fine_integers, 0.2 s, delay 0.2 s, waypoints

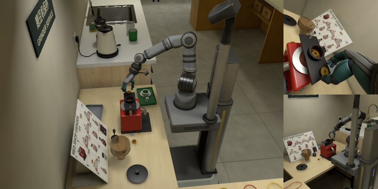R 416 -63 236, -1 -1 -100, 86 51 -1, 33, tips 13 16 105, 20 63 105, 6 62 105. Base. Camera 433 1270 1252, -6 -78 -62, -100 8 -1
41635,-6349,23605,-15587,-27234,151,3345,1298,1605,10466,1969,6251,10513,566,6168,10503,0,0,0

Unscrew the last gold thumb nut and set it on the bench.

41626,-6550,23434,-21801,-22549,129,3375,1313,1612,10467,1989,6283,10508,569,6159,10505,69,-9,-5
